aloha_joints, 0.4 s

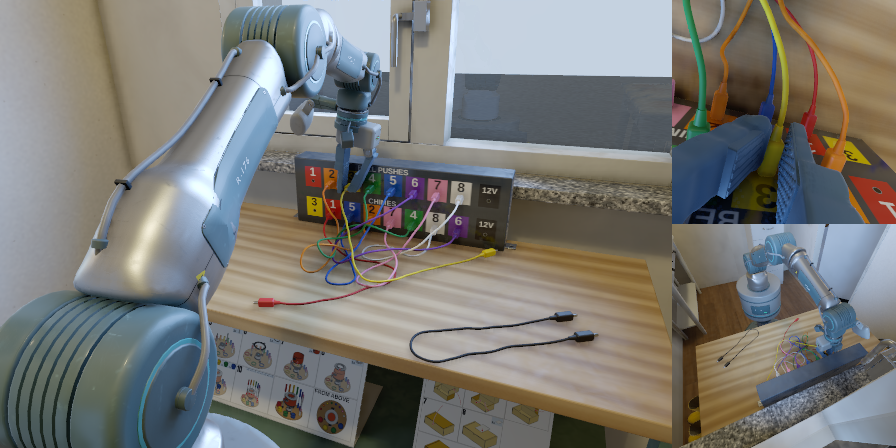R joints -24 54 51 8 72 4, 694 328 112, -1 15 -99, -29 95 14, 11. Torso joints 67. Base. Camera -60 -317 460, 68 61 -40, 66 -75 -3
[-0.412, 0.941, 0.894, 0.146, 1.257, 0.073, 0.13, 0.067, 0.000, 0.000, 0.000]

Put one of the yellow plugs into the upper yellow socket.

[-0.411, 0.937, 0.899, 0.145, 1.258, 0.081, 0.24, 0.067, 0.000, 0.000, 0.000]
